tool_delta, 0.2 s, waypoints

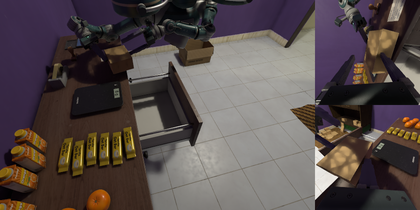R -273 453 678, 64 51 -57, -69 7 -72, 0. L -157 411 711, -90 28 -33, 17 93 33, 80. Camera 1343, -2 77 64, 100 2 0

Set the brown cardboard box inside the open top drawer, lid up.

R502496507503501499501 L496499500501500500500
